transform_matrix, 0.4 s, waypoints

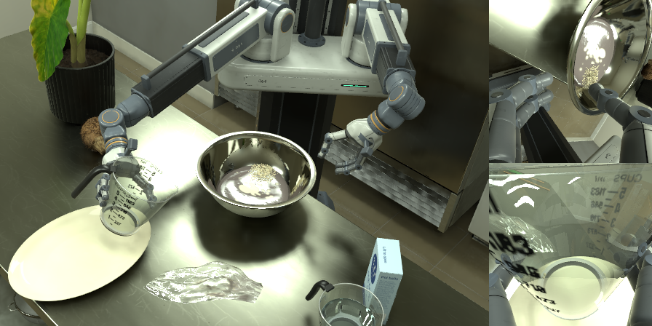R 716 -499 134, 94 28 -20, 34 -83 44, 109, tips 0 -63 146, 12 66 148, -12 61 147. L 559 -7 157, -9 -57 -82, -14 -81 57, 42, tips 0 30 145, 12 -29 147, -12 -29 147. Camera 1806 -327 1144, -78 6 -63, 2 100 7
right matrix: 0.041 0.337 0.941 0.716 0.485 -0.830 0.276 -0.499 0.874 0.445 -0.198 0.134; gripper: 0.109; thumb: 0.000 -0.063 0.146; index: 0.012 0.066 0.148; middle: -0.012 0.061 0.147
left matrix: 0.986 -0.136 -0.091 0.559 -0.164 -0.808 -0.567 -0.007 0.004 0.574 -0.819 0.157; gripper: 0.042; thumb: 0.000 0.030 0.145; index: 0.012 -0.029 0.147; middle: -0.012 -0.029 0.147

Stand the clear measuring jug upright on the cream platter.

right matrix: 0.138 0.133 0.981 0.742 0.188 -0.976 0.106 -0.562 0.972 0.170 -0.160 0.108; gripper: 0.095; thumb: 0.000 -0.031 0.146; index: 0.012 0.043 0.151; middle: -0.012 0.038 0.148
left matrix: 0.986 -0.137 -0.091 0.559 -0.164 -0.808 -0.566 -0.007 0.004 0.574 -0.819 0.157; index: 0.012 -0.028 0.147; middle: -0.012 -0.028 0.147
